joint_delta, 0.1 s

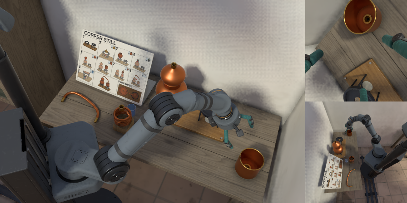R joints 34 -44 38 82 -20 40 -135, 738 -26 934, 44 -2 -90, -57 -78 -26, 128. Torso joints 708. Base. Camera 171 -600 2121, 18 57 -80, 95 -30 1

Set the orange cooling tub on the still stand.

R474568572418487534496500 B500500500
